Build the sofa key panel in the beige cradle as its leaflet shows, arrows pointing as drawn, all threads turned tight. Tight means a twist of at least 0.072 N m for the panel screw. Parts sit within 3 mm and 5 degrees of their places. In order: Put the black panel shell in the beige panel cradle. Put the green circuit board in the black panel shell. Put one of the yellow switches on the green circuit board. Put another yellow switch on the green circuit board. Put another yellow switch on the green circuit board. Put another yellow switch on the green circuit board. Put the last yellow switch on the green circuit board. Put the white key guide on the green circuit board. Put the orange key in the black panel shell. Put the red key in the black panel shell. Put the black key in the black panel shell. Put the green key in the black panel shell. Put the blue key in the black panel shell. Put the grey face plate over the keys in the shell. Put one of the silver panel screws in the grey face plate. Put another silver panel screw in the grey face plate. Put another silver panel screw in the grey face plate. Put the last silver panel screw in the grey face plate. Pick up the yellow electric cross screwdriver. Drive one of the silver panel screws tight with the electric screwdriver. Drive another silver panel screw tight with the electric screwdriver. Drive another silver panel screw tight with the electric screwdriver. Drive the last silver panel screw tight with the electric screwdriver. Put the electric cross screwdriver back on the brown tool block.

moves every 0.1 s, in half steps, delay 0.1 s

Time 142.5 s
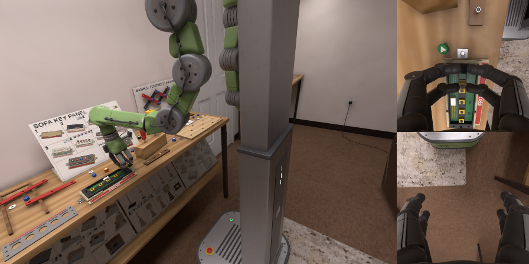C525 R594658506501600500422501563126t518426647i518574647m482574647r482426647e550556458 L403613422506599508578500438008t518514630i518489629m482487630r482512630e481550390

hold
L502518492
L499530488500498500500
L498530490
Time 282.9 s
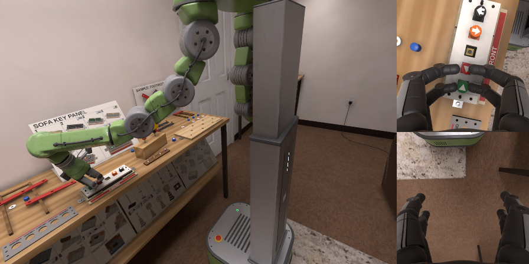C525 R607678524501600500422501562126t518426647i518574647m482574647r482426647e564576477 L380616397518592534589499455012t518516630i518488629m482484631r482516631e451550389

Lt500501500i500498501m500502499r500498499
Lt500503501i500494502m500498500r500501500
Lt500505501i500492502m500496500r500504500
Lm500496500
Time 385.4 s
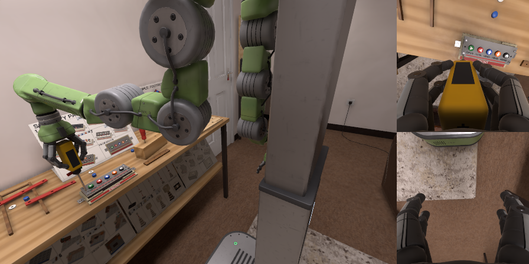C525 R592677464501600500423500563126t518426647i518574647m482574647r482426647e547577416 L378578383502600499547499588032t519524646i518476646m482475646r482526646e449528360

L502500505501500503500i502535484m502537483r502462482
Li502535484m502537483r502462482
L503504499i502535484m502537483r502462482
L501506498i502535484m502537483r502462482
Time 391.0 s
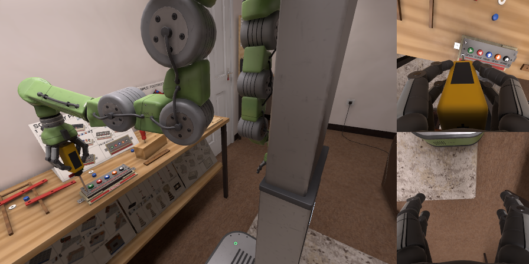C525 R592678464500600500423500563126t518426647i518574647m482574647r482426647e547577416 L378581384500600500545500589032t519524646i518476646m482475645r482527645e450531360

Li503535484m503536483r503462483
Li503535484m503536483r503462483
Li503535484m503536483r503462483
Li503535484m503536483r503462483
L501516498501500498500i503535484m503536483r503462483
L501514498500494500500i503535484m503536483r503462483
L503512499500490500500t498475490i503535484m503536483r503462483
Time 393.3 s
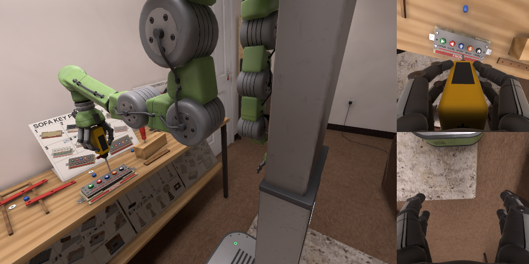C525 R592677464501600500423500563126t518426647i518574647m482574647r482426647e547577416 L398576408501600499544500590032t518524646i518476646m482475645r482526645e460533367

L541506545501504498500i503535484m503537482r503462482
L532508535i503535484m503537483r503462482
L525506527500502500500i503535484m503537483r503462482
L515504516i503535484m503537482r503462482
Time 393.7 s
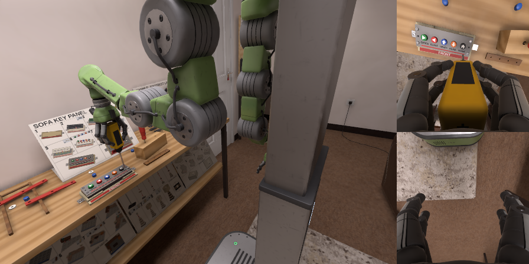C525 R592677464501600500423500563126t518426647i518574647m482574647r482426647e547577416 L406577418501600499547500588032t518524646i518476646m482475645r482526645e463534370

L506502505i503535484m503537482r503462482
L503500499503500499500i503535484m503537482r503462482
Li503535484m503537483r503462482
Li503535484m503537483r503462482
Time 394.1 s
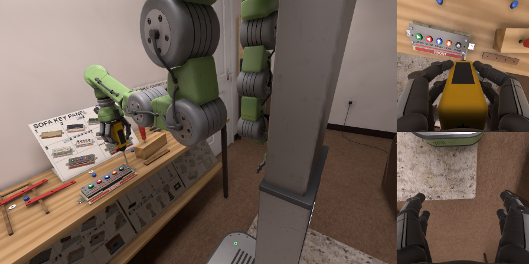C525 R592677464501600500423500563126t518426647i518574647m482574647r482426647e547577416 L407577419502600500547500588032t518524646i518476646m482475645r482526645e463534370

Li503535484m503537483r503462482
Li503535484m503537482r503462482
Li503535484m503537482r503462482
L500500500i503535484m503537483r503462482
Li503535484m503537483r503462482
Li503535484m503537483r503462482
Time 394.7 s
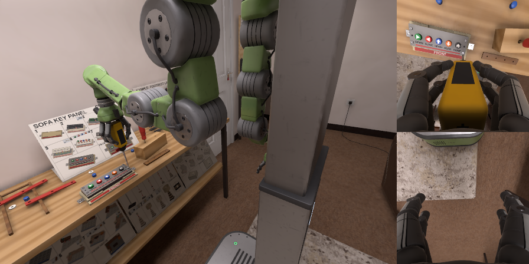C525 R592677464501600500423500563126t518426647i518574647m482574647r482426647e547577416 L407577419502600500547499588032t518524646i518476646m482475645r482526645e463534370

Li503535484m503537482r503462482
L501500498i503535484m503537482r503462482
Li503535484m503537483r503462482
L500502500499500502500i503535484m503537483r503462482
L499506502t499475489i503535484m503537483r503462482
L499508502i503535484m503537482r503462482
L500508500502500501500i503535484m503537482r503462482
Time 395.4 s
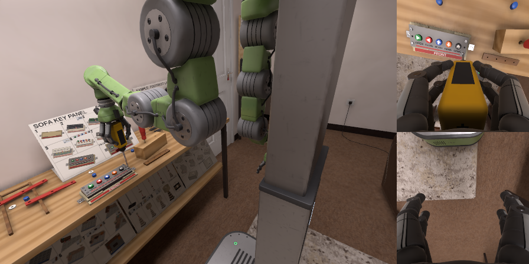C525 R592677464501600500423500563126t518426647i518574647m482574647r482426647e547577416 L406579420501600499547500588032t518524646i518476646m482475645r482526645e463535371

L501508498i503535484m503537482r503462482
L502508496i503535484m503537483r503462482
Li503535484m503537483r503462482
Li503535484m503537483r503462482
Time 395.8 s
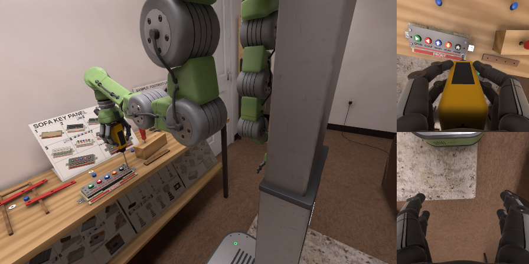C525 R592677464500600500423500563126t518426647i518574647m482574647r482426647e547577416 L406579420500600500547500588032t518524646i518476646m482475645r482526645e463536370

Li503535484m503537483r503462482
Li503535484m503537483r503462482
L501506498i503535484m503537483r503462482
L501510498i503535484m503537483r503462482
L501512498i503535484m503537483r503462482
Li503535484m503537483r503462482
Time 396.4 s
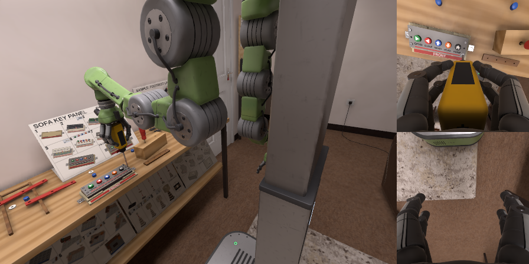C525 R592678464500600500423500563126t518426647i518574647m482574647r482426647e547577416 L406579420500600500547500588032t518524646i518476646m482475645r482526645e463536371

L501514498i503535484m503537483r503462482
Li503535484m503537483r503462482
L501514498i503535484m503537483r503462482
Li503535484m503537483r503462483
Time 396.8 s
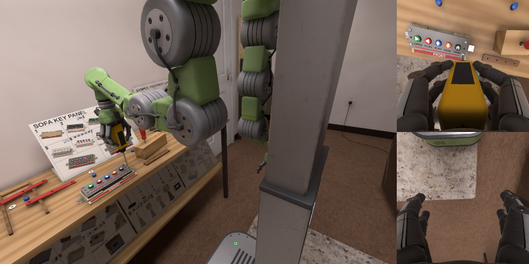C525 R592678464500600500423500563126t518426647i518574647m482574647r482426647e547577416 L406580420500600500547500588032t518524646i518476646m482475645r482526645e463536371

Li503535484m503537483r503462483
Li503535484m503537483r503462483
L501516498i503535484m503537483r503462483
Li503535484m503537483r503462483
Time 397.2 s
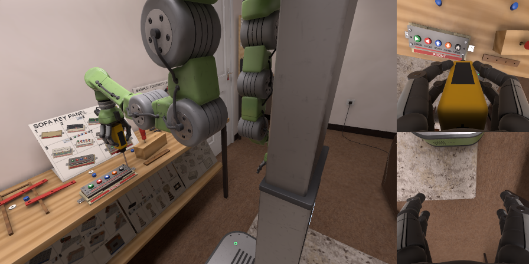C525 R592678464500600500423500563126t518426647i518574647m482574647r482426647e547577416 L406580420500600500547500588032t518524646i518476646m482475645r482526645e463536371

Li503535484m503537483r503462483
Li503535484m503537483r503462483
Li503535484m503537483r503462483
Li503535484m503537483r503462483
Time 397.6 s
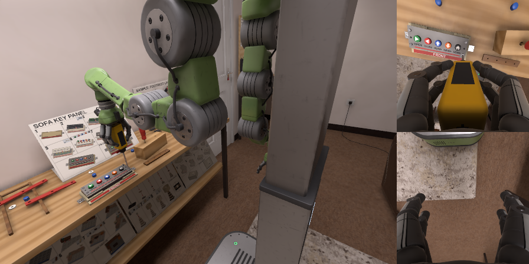C525 R592678464500600500423500563126t518426647i518574647m482574647r482426647e547577416 L406580420500600500547500588032t518524646i518476646m482475645r482526645e463536371

Li503535484m503537483r503462483
Li503535484m503537483r503462483
Li503535484m503537483r503462483
L503516499i503535484m503537483r503462483
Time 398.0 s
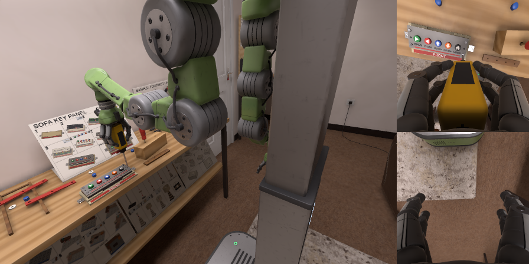C525 R592678464500600500423500563126t518426647i518574647m482574647r482426647e547577416 L406580420500600500547500588032t518524646i518476646m482475645r482526645e463536371

Li503535484m503537483r503462483
Li503535484m503537483r503462483
L502514496i503535484m503537483r503462482
Li503535484m503537483r503462482
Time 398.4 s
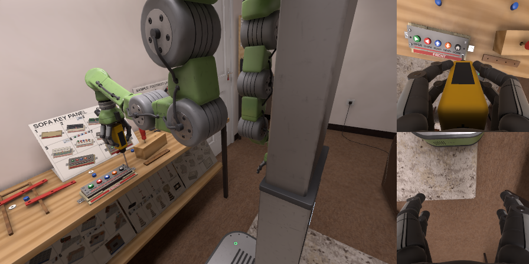C525 R592678464500600500423500563126t518426647i518574647m482574647r482426647e547577416 L406580420500600500547500588032t518524646i518476646m482475645r482526645e463536371

L501516498i503535484m503537483r503462483
Li503535484m503537483r503462483
Li503535484m503537483r503462483
Li503535484m503537483r503462483
